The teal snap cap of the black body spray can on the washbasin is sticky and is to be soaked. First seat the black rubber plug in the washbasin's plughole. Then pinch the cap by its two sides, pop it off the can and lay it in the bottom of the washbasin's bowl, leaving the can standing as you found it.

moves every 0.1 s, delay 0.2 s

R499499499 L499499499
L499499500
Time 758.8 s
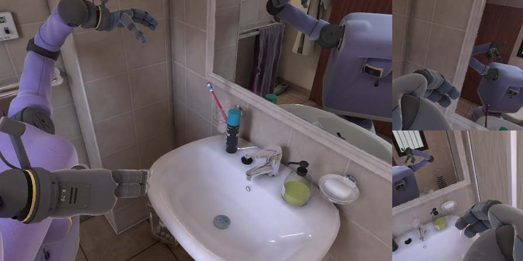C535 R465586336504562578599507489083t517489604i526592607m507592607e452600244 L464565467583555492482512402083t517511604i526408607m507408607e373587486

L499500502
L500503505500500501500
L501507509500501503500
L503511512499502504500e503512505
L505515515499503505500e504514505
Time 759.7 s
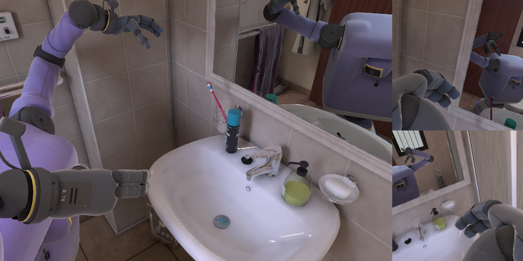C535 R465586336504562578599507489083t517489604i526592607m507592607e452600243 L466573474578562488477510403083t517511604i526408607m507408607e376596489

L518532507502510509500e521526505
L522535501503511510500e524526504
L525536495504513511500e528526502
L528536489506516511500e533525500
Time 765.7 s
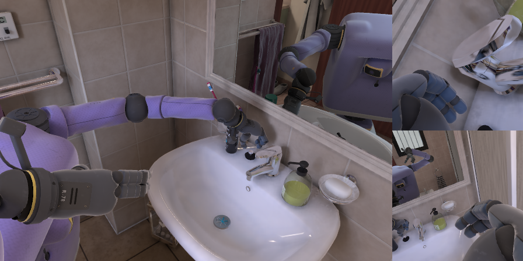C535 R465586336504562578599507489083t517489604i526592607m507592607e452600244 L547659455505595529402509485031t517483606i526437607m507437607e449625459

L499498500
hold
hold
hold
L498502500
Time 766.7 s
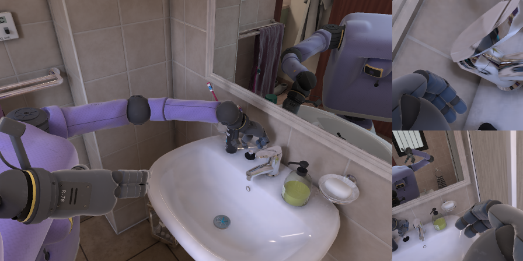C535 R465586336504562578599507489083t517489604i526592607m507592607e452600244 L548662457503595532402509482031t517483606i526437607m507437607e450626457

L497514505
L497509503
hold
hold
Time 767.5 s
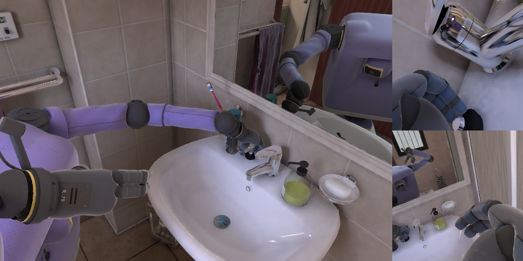C535 R465586336504562578599507489083t517489604i526592607m507592607e452600244 L547671460503595532402509482031t517483606i526437607m507437607e449630458

hold
Lt500495500i500506500m500506500
Li500506500m500506500
Lt500496500i500506500m500506500
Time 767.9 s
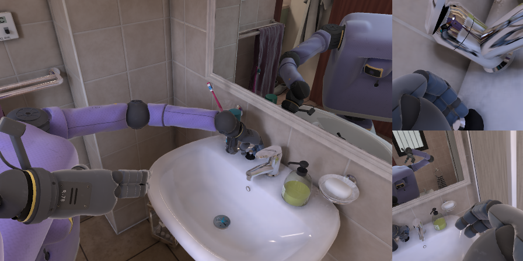C535 R465586336504562578599507489083t517489604i526592607m507592607e452600244 L547671460503595532402509482021t517478606i526442607m507442607e449630458

Lt500496500i500506500m500506500
Lt500499500i500506500m500506500
Li500502499m500501499
Lt501491497i500505497m500503498
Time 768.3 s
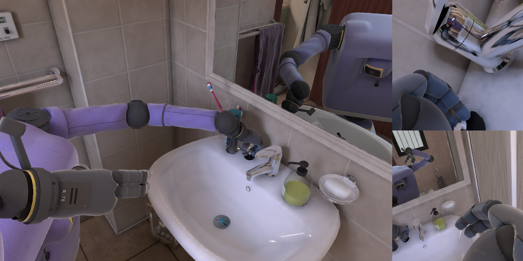C535 R465586336504562578599507489083t517489604i526592607m507592607e452600244 L547671460503595532402509482012t517475606i526448607m507448607e449630458

Lt501483494i500508495m500504497
Lt502479493i500512494m500506497
hold
Lt502482494m500507497
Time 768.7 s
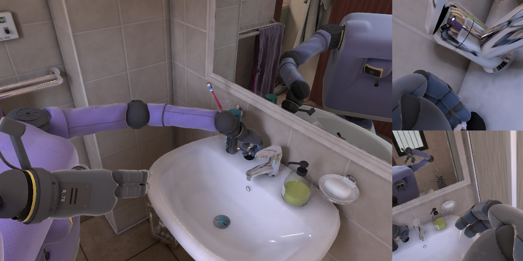C535 R465586336504562578599507489083t517489604i526592607m507592607e452600244 L547671460503595532402509482009t517474605i526449606m507449606e449630458

hold
hold
L498496499
L495492497
L489489492500503500500
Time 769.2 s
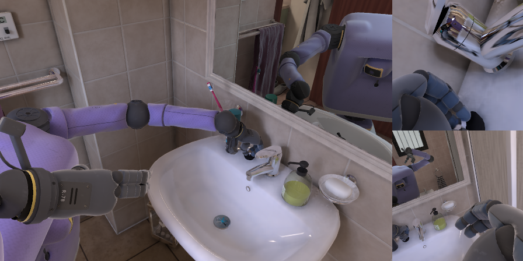C535 R465586336504562578599507489083t517489604i526592607m507592607e452600244 L547671460503595532402509482008t517473605i526449606m507449606e449630458

L482489487499507500500e489497516
L472492480499511500500e481498523
L464495473499514500500e477501525
L460500468499517501500e475503524
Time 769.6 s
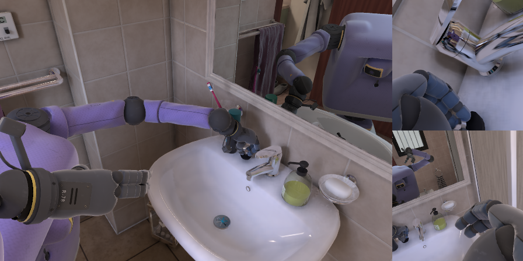C535 R465586336504562578599507489083t517489604i526592607m507592607e452600244 L542668456505595531401509489008t517473605i526449606m507449606e445630462

L460504465498519501500
L465509461498520501500
L473513458498520501500
L482519455498520501500
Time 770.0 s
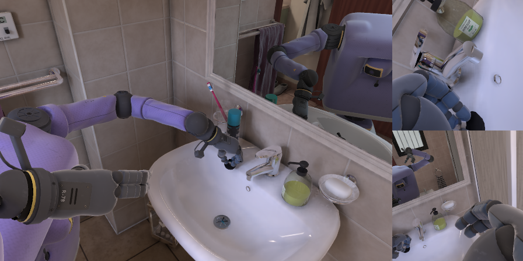C535 R465586336504562578599507489083t517489604i526592607m507592607e452600243 L526669442512595527401508515008t517473605i526449606m507449606e435630473

L489523454498520500500
L493527457498518500500
L495528463498515501500e511512487
L497526471499511500500e509510488
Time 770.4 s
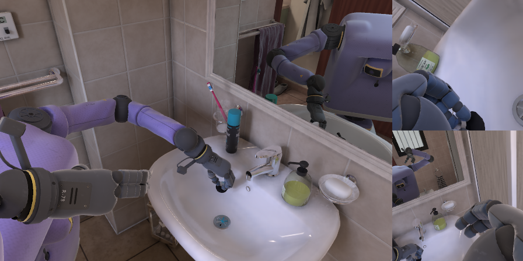C535 R465586336504562578599507489083t517489604i526592607m507592607e452600244 L520678423519596520410508543008t517473605i526449606m507449606e433635473

L498523481499508500500
L498518490
L499511497500501500500
L499504499
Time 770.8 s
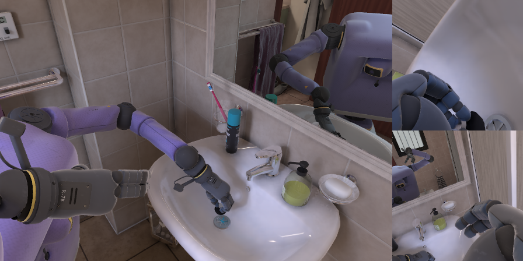C535 R465586336504562578599507489083t517489604i526592607m507592607e452600244 L519690412520597516417508556008t517473605i526449606m507449606e436639469

hold
hold
hold
L500502501t502485495i500511496m500506498
L501507501t502486495i500510496m500505498
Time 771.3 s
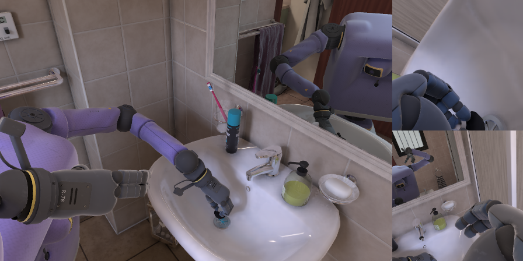C535 R465586336504562578599507489083t517489604i526592607m507592607e452600243 L519692411521596516418508556008t517473605i526449606m507449606e436641468

L502512501t502487496i500509496
L502515500t502488496
L501515500i500508496m500504498
L500514500i500508497
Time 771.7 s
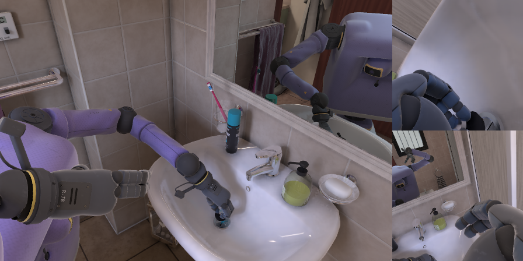C535 R465586336504562578599507489083t517489604i526592607m507592607e452600243 L520696412521597516417508556008t517473605i526449606m507449606e436642467

L499511501t501489497
L498509500
L498508500i500507497m500504499
L498508500
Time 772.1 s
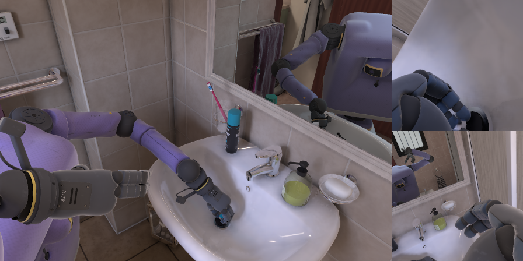C535 R465586336504562578599507489083t517489604i526592607m507592607e452600243 L520702412521596516418509556008t517473605i526449606m507449606e436645466

L498508500m500503499
hold
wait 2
L498510500
L498511501
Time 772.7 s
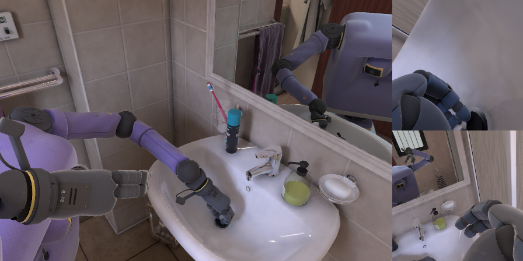C535 R465586336504562578599507489083t517489604i526592607m507592607e452600243 L520702412522596516418509556008t516473605i526450606m507450606e436646466

hold
L497511501
hold
hold
L497505501t502483494i500511495m500506498
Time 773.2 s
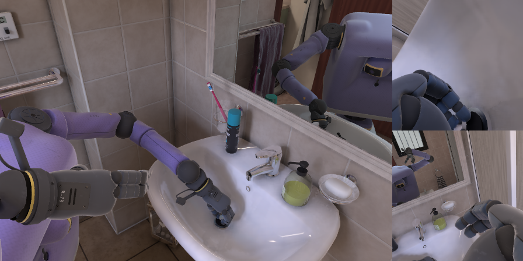C535 R465586336504562578599507489083t517489604i526592607m507592607e452600243 L520702412522596516418509556008t516473605i526450606m507450606e436646465

L497500501t502484495
L497499501t501495499i500504499m500502500
Lt500501500i500499500m500499500
Lt500504500i500497500m500497500
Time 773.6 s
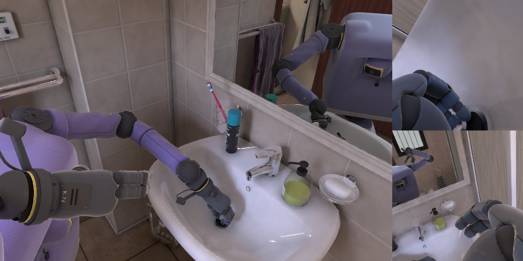C535 R465587336504562578599507489083t517489604i526592607m507592607e452600243 L520702412521596516418509556008t516473605i526449606m507449606e436646465

Lt500506500i500495500m500495500
Lt500507500i500492500m500492500
Lt500504500i500492500m500492500
Li500492500m500493500
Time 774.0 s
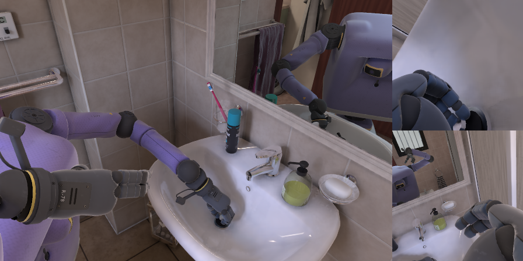C535 R465586336504562578599507489083t517489604i526592607m507592607e452600243 L520702412521596516418508556014t516476605i526446606m507446606e436646466

Lt501500500i500496500m500498500
Li500501500m500501500
Lt501503500i500499500m500499500
L499496500
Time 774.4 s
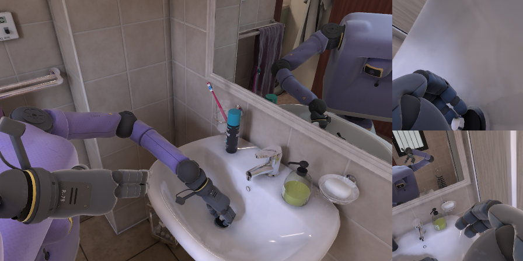C535 R465586336504562578599507489083t517489604i526592607m507592607e452600244 L520702412521596516417508556026t517480605i526438606m507438606e436646466

L499494500
L499491500
L499488500
L498481503
L497473506500499500500t500506500i500494500m500494500
